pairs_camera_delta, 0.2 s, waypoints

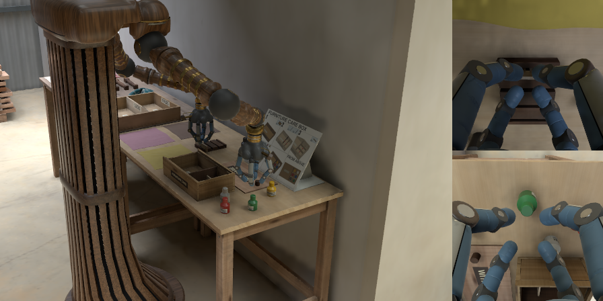R 117 122 2416, -1 92 39, -98 -9 19, 50, tips 0 -35 179, 35 0 179, 0 35 179, -35 0 179. L -136 -62 3074, -1 92 39, -98 -9 20, 24, tips 0 22 179, 22 0 179, 0 -22 179, -22 0 179. Base. Camera 2045, 1 -92 -39

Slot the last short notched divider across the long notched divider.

R: position x=+0 y=+0 z=+0 grip=+1 thumb thumb_x=+0 thumb_y=+0 thumb_z=+0 index index_x=+0 index_y=+0 index_z=+0 middle middle_x=+0 middle_y=+0 middle_z=+0 ring ring_x=+0 ring_y=+0 ring_z=+0 | L: position x=+0 y=+6 z=+1 grip=+1 index index_x=+1 index_y=+0 index_z=+0 middle middle_x=+1 middle_y=+0 middle_z=+0 ring ring_x=+0 ring_y=+0 ring_z=-1 | base forward=+0 left=+0 turn_left=+0.0
